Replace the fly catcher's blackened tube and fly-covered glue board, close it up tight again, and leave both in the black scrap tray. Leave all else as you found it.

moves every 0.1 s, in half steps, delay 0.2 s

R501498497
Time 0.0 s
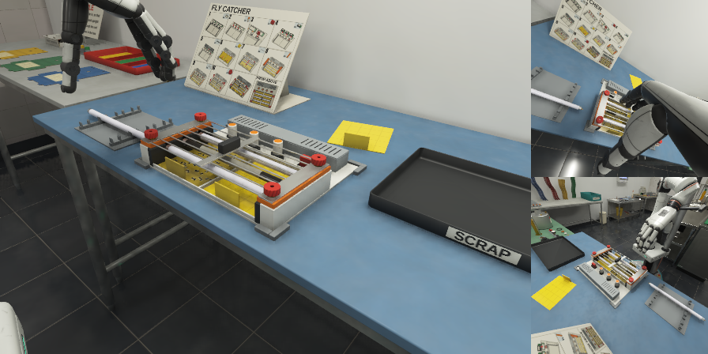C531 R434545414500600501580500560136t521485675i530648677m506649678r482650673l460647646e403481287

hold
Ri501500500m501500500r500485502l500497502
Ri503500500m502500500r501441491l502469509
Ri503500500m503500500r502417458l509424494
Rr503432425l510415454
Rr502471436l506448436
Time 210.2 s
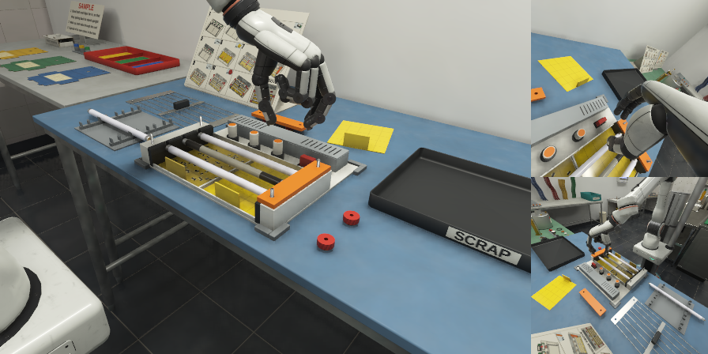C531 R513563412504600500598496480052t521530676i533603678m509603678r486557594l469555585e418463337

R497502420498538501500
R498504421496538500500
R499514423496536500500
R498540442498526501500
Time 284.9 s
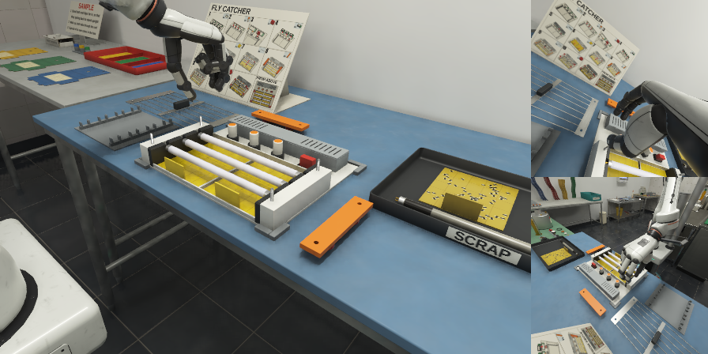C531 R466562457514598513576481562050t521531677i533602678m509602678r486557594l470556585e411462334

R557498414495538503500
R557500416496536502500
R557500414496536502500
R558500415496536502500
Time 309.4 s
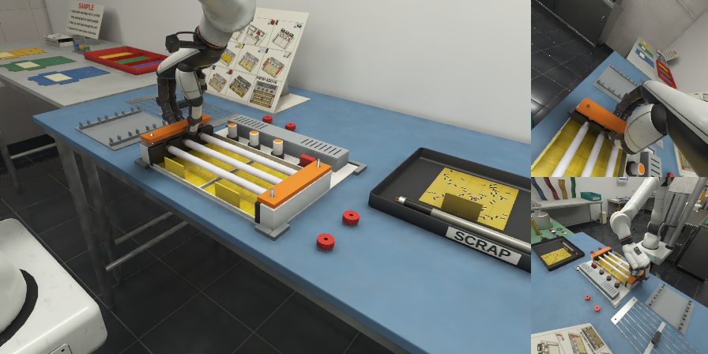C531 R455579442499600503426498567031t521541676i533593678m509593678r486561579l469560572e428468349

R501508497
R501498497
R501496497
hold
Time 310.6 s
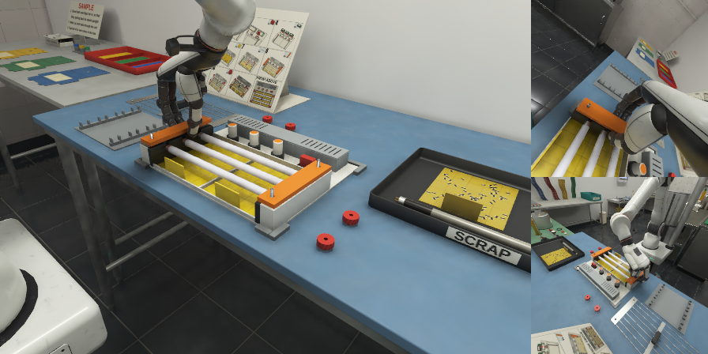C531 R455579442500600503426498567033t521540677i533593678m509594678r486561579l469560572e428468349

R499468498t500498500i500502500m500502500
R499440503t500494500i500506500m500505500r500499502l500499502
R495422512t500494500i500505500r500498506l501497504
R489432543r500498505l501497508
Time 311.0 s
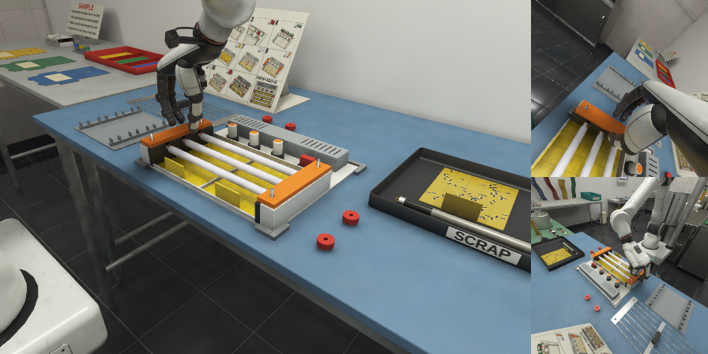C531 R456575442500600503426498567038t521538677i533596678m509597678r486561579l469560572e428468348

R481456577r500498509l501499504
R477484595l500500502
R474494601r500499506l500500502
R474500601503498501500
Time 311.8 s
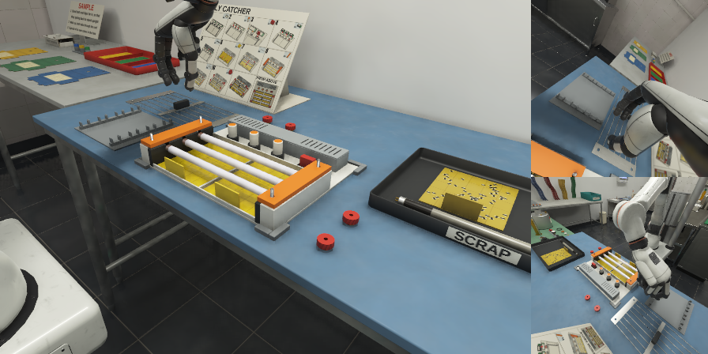C531 R447562477499600501425498566047t521532677i533601678m509601678r486557593l469557581e430476366

R475500600504498500500l500499502
R478502592
R480508584
R484522566504500503500
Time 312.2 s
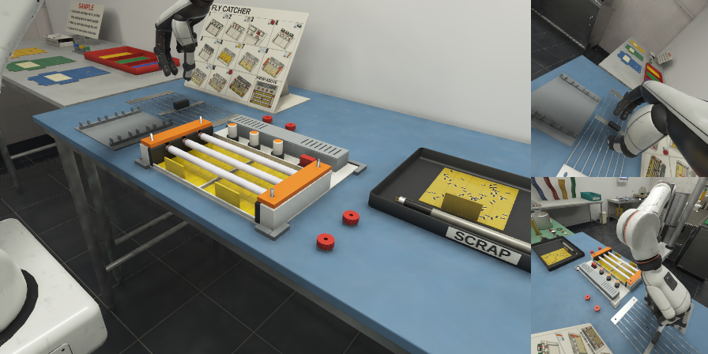C531 R442562499498600501424498565047t521532677i533601678m509601678r486557594l470556584e433490383

R487542546
R493550529
R499538510
R502520499
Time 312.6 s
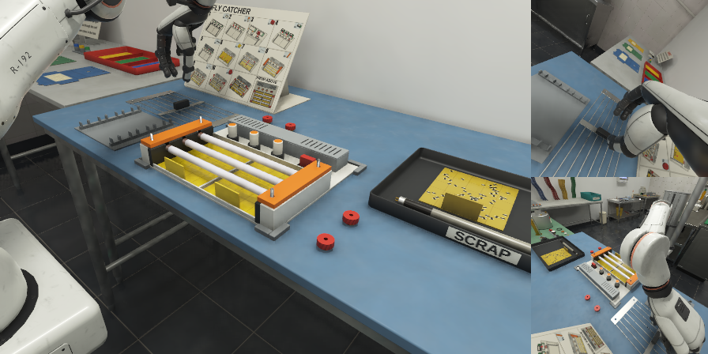C531 R438569512497600501424497565047t521532677i533601678m509601678r486557594l469556584e434507396

R501506497
hold
hold
hold
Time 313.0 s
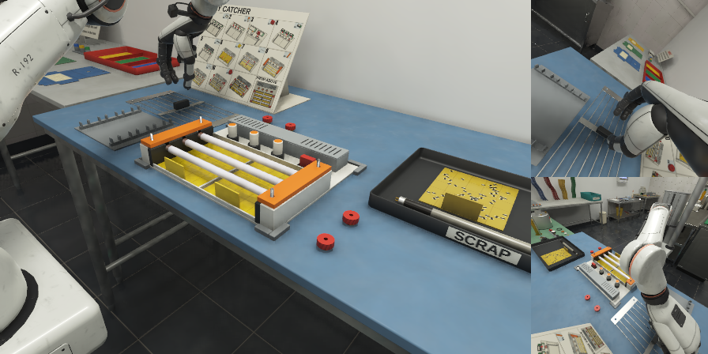C531 R438573513497600503424496565047t521532677i533601678m509601678r486557594l469556584e434509396

hold
R501512497t500505500i500495500m500495500
R501526497500502500500
R500542496500504500500t500505500i500495500m500495500
R499546494502504499500t500504500i500496500m500496500
R500540496t500503499i500498499m500497499r500500499l501500500
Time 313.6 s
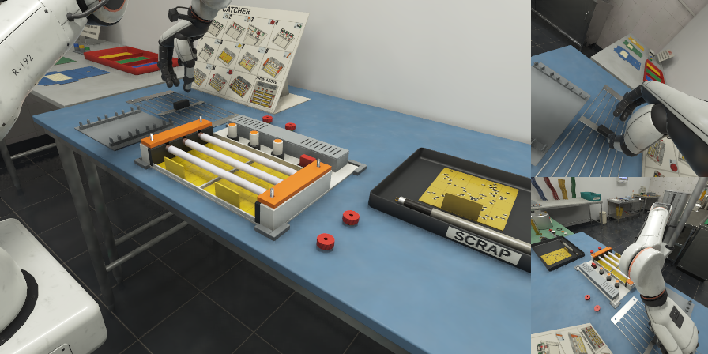C531 R438576513497600503424496565040t521536677i533597678m509597678r486557594l469556584e434509396

R499530498t500501500i500498500m500498500r499500500
R501524497t500503500i500498500m500498500
R500520496t501509498i500495499m500495498r500500497l500500497
Rt500500501i500501500m500501500r501500500l500500501
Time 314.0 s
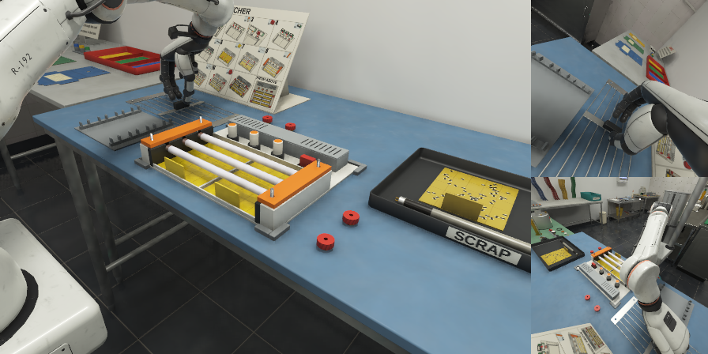C531 R438585513498600503425496567032t521540676i533593678m509593678r486557593l470556584e434508396

Rt500497501i500502501r500500501l500500501
Rm500503501
hold
Rt500504500i500496500m500497500
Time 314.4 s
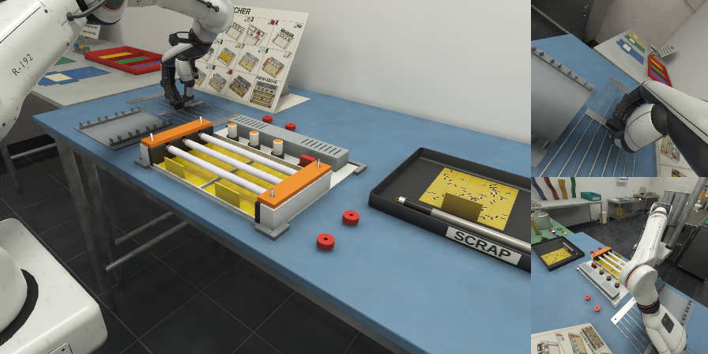C531 R438588513497600503425496567030t521542677i533593678m509592678r486557593l470556584e434508396

Rt500507499i500493499m500495500
hold
Rt500505500i500494500m500495500
Rm500495500
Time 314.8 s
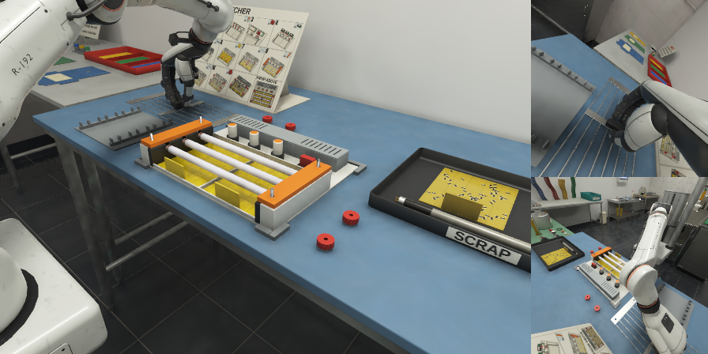C531 R438588513498600503425496567022t522545676i533588678m509589678r486557594l469556584e434508396

Rt500503500i500496500m500495500
Rt500499500i500494500m500495500
Ri500499500m500495500
Rt500504499i500498499m500499499
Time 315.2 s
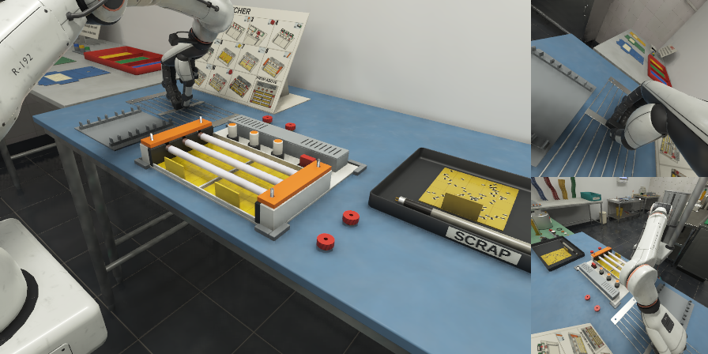C531 R438588513498600503425496567014t522548677i534583678m509584678r486557594l469556584e434508396

R501500497t501514496i499496498m500498498r500500497l501500497
Rt502520494i498492497m499494497r500500496l501501496
Rt502521494i498491497m499492497r500500496
Rr500500496l501501496
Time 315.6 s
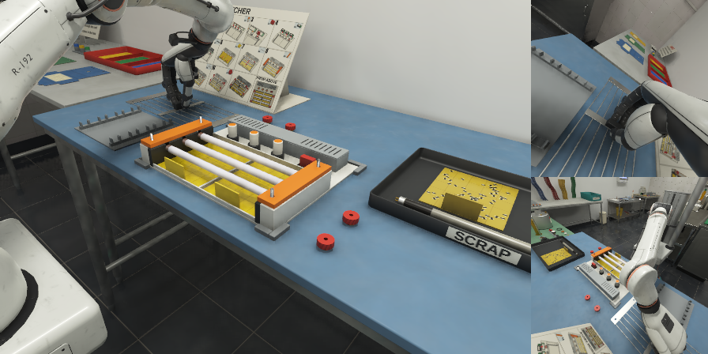C531 R438588513498600503425496567012t522549676i534582678m509582677r486557592l470556583e434508396

Rt502519494m500492496r500500496
Rr500501496l501501497
Rr500501496l500501497
hold
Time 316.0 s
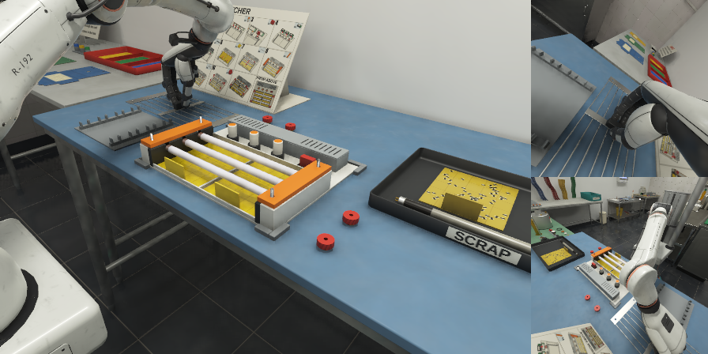C531 R438588513498600503425496567011t522550676i533582678m509582677r486557587l470557578e434508396

R499496498i498490497r500501496l500501497
R499484498
R499468498r500501497l500501497
R501438497r499502498
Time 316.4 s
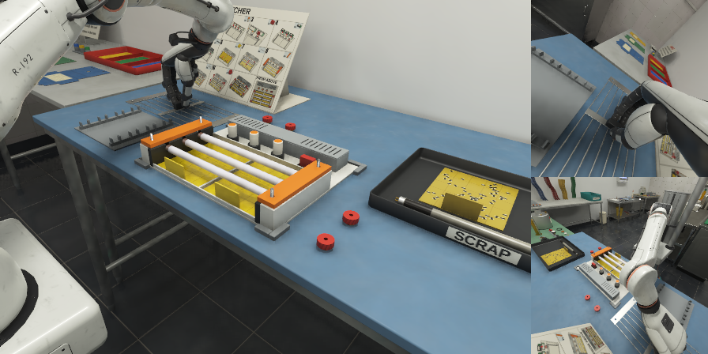C531 R438588513498600503425496567011t522550676i533582678m509582677r486558582l469559574e434509396

R502414495
R505400488
R510406476r500502499
R524436448
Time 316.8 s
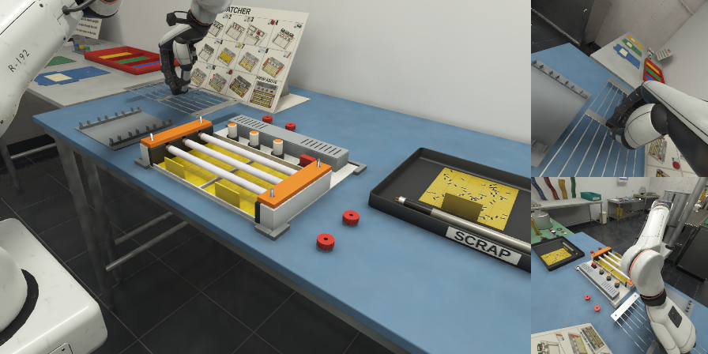C531 R438574513498600504425496566011t522550676i533582678m509582677r486560580l469559572e434506395

R536466421
R543486403
R543492403
R542496402
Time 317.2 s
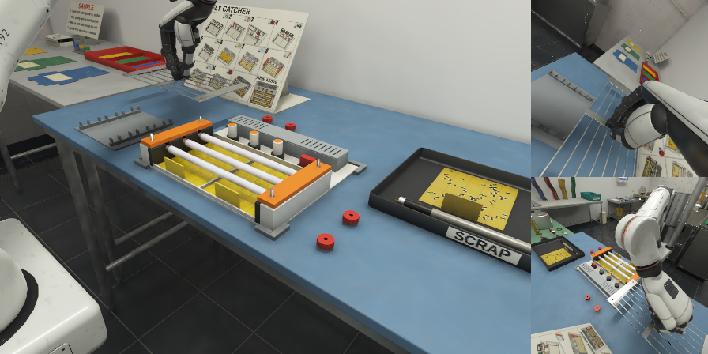C531 R444563500498600504426496567011t522550676i533582678m509582677r486561579l469559572e434494386

R543498403496498502500
R543498403
R543498403
R542496402
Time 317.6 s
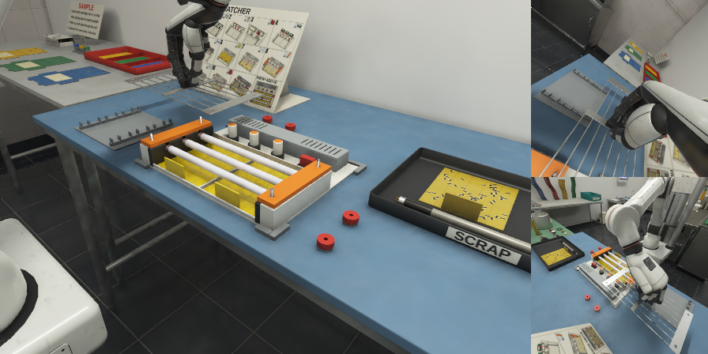C531 R453563480497600505425495566011t522550676i533582678m509582677r486561579l469559572e434481371

R544496402
R544498402
R544498402496498500500
R541498404
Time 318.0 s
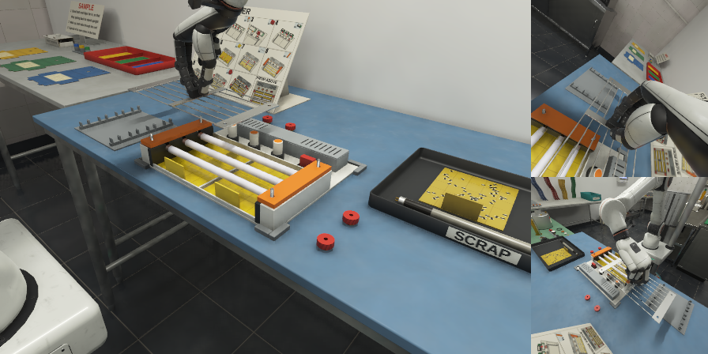C531 R463563459497600505425495566011t522550676i533582678m509582677r486561579l469559572e434474359

R543498403498498501500
R543498403
R544498405496498500500
R542498406
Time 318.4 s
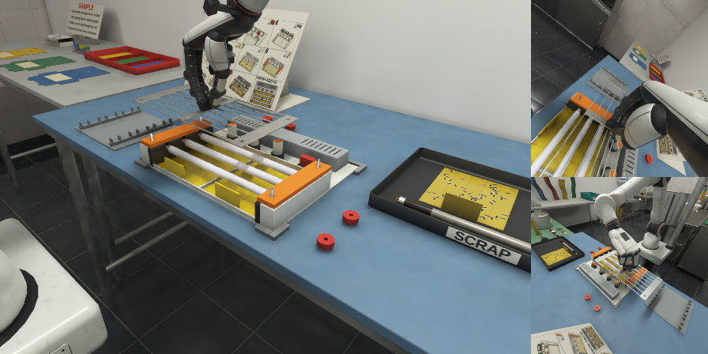C531 R472563438497600505425495566011t522550676i533582678m509582677r486561579l469559572e433469349

R540500407
R533510423
R526520440
R515526464
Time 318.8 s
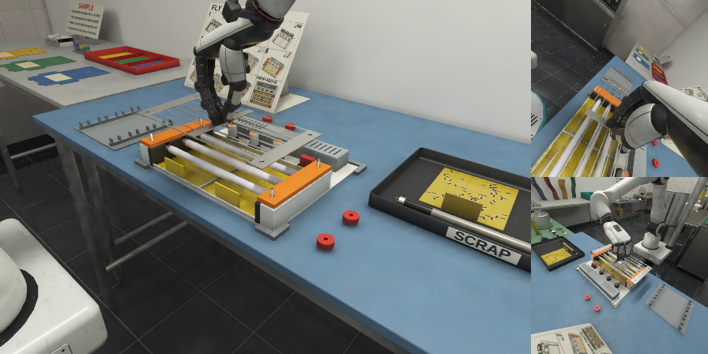C531 R481563419497600505424495565011t522550676i533582678m509582677r486561579l469559572e432467341

R506522485
R500512496498498501500
R499502498
hold
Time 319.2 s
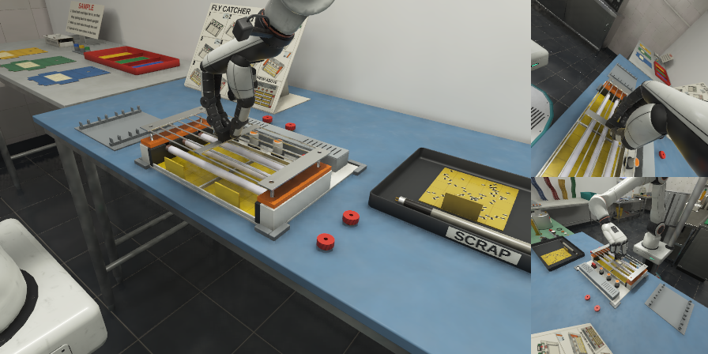C531 R484568412497600504424495565011t522550676i533582678m509582677r486561579l469559572e434467340

hold
hold
hold
hold
hold
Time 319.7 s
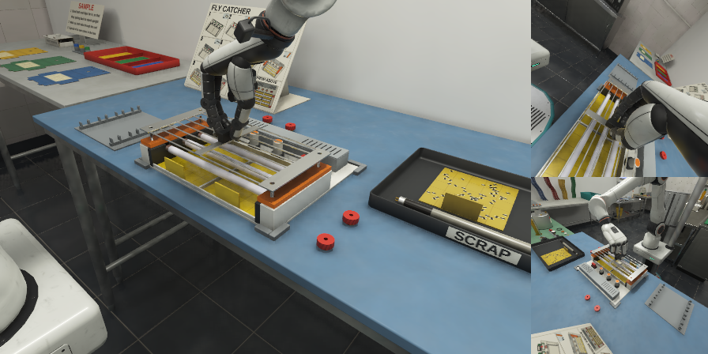C531 R484568412497600503424495565011t522550676i533582678m509582677r486561579l469559572e435468340

R499498498
R499502498498500501500
R498506501
R498508501498498501500
R499508498
R499506498500500500500
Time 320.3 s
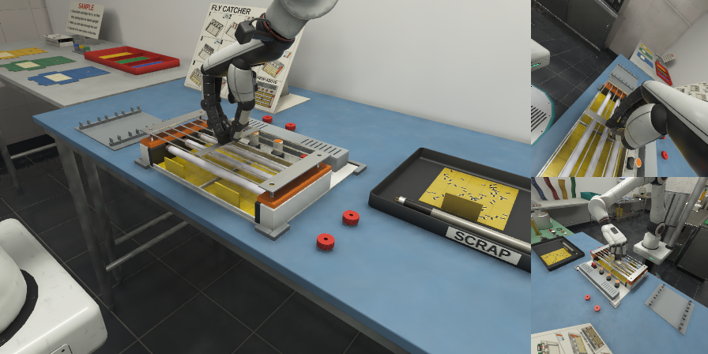C531 R484569412496600502424496565011t522550676i533582678m509582677r486561579l469559572e435468341

R499506498
R499508498
R499508498
R499506498
